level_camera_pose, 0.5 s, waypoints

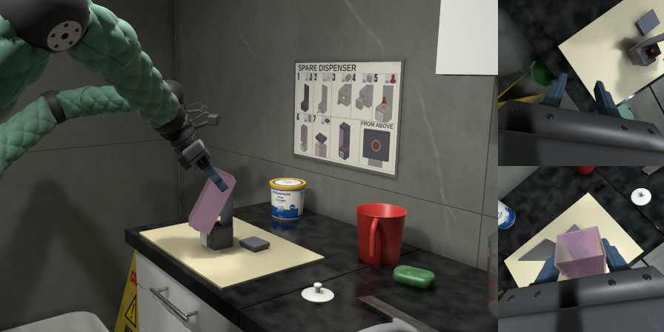R -67 272 1158, 61 79 8, 14 0 -99, 64. L -163 273 1438, 34 94 -7, -20 0 -98, 48. Base. Camera 465, 0 20 98, 100 0 0
R483568539561579508514500401064 L459568610534594493480500402048 B500500500

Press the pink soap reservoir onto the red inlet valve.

R480564549574559532540501408055
